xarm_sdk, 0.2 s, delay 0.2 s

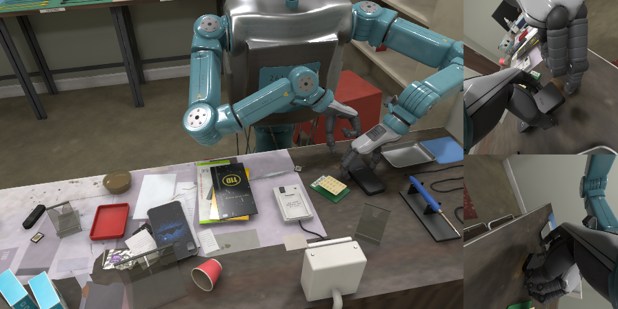R 465 88 49, 47 10 -88, -19 98 1, 41, tips 15 8 124, 15 86 125, 7 44 73. L 527 106 15, 0 -2 -100, -20 98 -2, 70, tips 16 -4 125, 21 -89 125, 4 -89 125. Base. Camera 1172 -288 646, -77 7 -63, 13 99 -5
right.set_servo_cartesian([465.1, 88.4, 49.2, 179.4, 28.7, -169.2])
right.set_gripper_position(366)
right.move_thumb(15.2, 8.2, 124.4)
right.move_index(14.8, 85.6, 125.4)
right.move_middle(6.7, 43.6, 73.5)
left.set_servo_cartesian([526.6, 105.7, 14.8, -178.9, 0.1, -168.4])
left.set_gripper_position(620)
left.move_thumb(15.5, -4.0, 124.6)
left.move_index(21.1, -88.9, 125.0)
left.move_middle(4.2, -89.2, 125.3)
base.move(0.0, 0.0, 0.0)

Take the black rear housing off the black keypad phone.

right.set_servo_cartesian([492.9, 96.6, 23.7, 179.4, 28.7, -168.8])
right.set_gripper_position(403)
right.move_thumb(15.2, 5.5, 124.3)
right.move_index(14.8, 88.1, 125.4)
right.move_middle(5.7, 44.0, 73.9)
left.set_servo_cartesian([526.5, 105.8, 14.6, -178.9, 0.0, -168.4])
left.set_gripper_position(623)
left.move_thumb(15.5, -4.0, 124.8)
left.move_index(21.1, -89.0, 125.0)
left.move_middle(4.2, -89.7, 125.3)
base.move(-0.1, 0.0, 0.0)
